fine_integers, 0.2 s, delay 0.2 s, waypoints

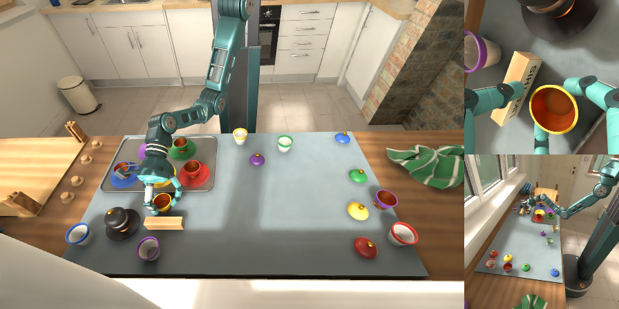R 645 -243 60, 47 -5 -88, -88 10 -47, 54, tips 0 -31 150, 32 19 152, -32 19 152. Base. Camera 947 -1 628, -66 -3 -75, -1 100 -4
64536,-24334,6023,-18399,20721,-5133,5381,0,-3114,15020,3236,1868,15182,-3213,1855,15199,0,0,0

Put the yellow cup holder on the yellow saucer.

63945,-24550,7904,-18395,20720,-5138,3881,0,-2957,14954,2159,1240,14861,-2151,1235,14880,-36,0,-2
